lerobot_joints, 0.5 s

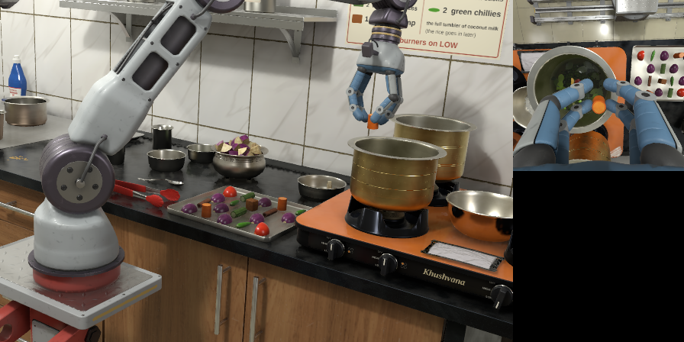R joints 38 30 66 -7 94 -127, 747 -381 284, -21 0 -98, 1 100 0, 14, tips 18 -15 147, 18 15 146, -18 17 147, -18 -16 147. Torso joints 336. Camera -476 -845 509, 83 49 -27, 53 -85 6
{"j1.pos": 37.6, "j2.pos": 29.7, "j3.pos": 65.7, "j4.pos": -7.4, "j5.pos": 94.2, "j6.pos": -127.1, "grip.pos": 11, "thumb_x.pos": 18.4, "thumb_y.pos": -15.1, "thumb_z.pos": 146.5, "index_x.pos": 18.4, "index_y.pos": 15.1, "index_z.pos": 146.3, "middle_x.pos": -18.4, "middle_y.pos": 16.9, "middle_z.pos": 147.0, "ring_x.pos": -18.4, "ring_y.pos": -16.3, "ring_z.pos": 146.9, "t1.pos": 335.6}

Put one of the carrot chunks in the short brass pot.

{"j1.pos": 41.4, "j2.pos": 39.6, "j3.pos": 50.0, "j4.pos": -8.0, "j5.pos": 99.0, "j6.pos": -131.5, "grip.pos": 11, "thumb_x.pos": 18.4, "thumb_y.pos": -15.3, "thumb_z.pos": 146.1, "index_x.pos": 18.4, "index_y.pos": 15.0, "index_z.pos": 146.3, "middle_x.pos": -18.4, "middle_y.pos": 3.8, "middle_z.pos": 142.0, "ring_x.pos": -18.4, "ring_y.pos": -3.8, "ring_z.pos": 142.4, "t1.pos": 335.6}
